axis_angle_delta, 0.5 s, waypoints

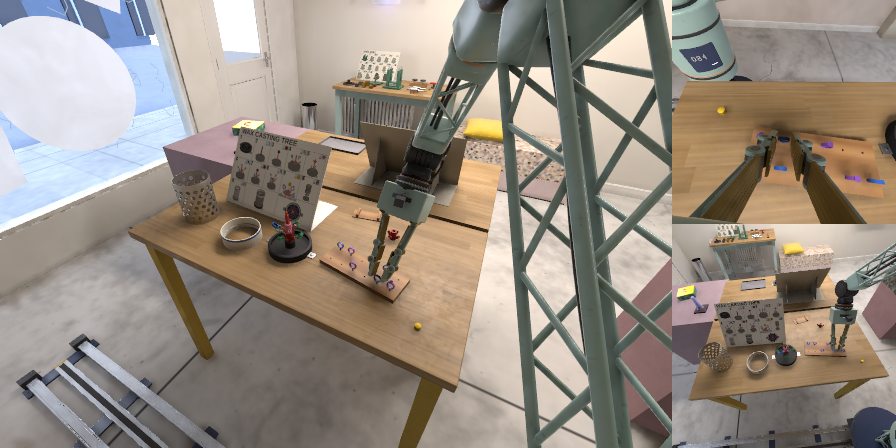R 658 99 56, -40 30 -87, 60 80 0, 27. Base. Camera 67 212 651, 80 1 -59, 2 -100 0

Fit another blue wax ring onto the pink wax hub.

position: -0.2 0.2 -0.5; rotation: 0.01 -0.98 -0.18 0.1; gripper: 0.0
base: 0.0 0.0 0.0
